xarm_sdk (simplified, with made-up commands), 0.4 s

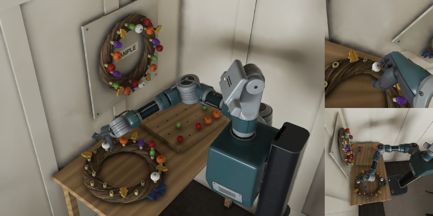R 653 -21 92, 5 -1 -100, 90 -43 5, 32, tips 15 14 124, 14 79 125, 6 44 74, -10 40 66, -21 39 59. Base. Camera -247 903 1317, 43 -65 -62, -83 -56 0
arm.set_servo_cartesian([653.1, -20.7, 91.9, 176.9, -0.6, 64.6])
arm.set_gripper_position(284)
arm.move_thumb(14.6, 14.1, 123.9)
arm.move_index(14.4, 78.7, 125.0)
arm.move_middle(6.1, 43.6, 73.9)
arm.move_ring(-10.1, 39.7, 65.9)
arm.move_little(-21.3, 39.5, 59.1)
base.move(0.0, 0.0, 0.0)

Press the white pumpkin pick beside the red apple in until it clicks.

arm.set_servo_cartesian([652.9, -21.7, 98.2, 178.3, -0.2, 64.7])
arm.set_gripper_position(229)
arm.move_thumb(14.6, 19.1, 124.9)
arm.move_index(14.6, 74.2, 125.5)
arm.move_middle(6.1, 44.0, 73.3)
arm.move_ring(-10.2, 39.7, 65.8)
arm.move_little(-21.1, 39.3, 59.1)
base.move(0.0, -0.2, 0.0)
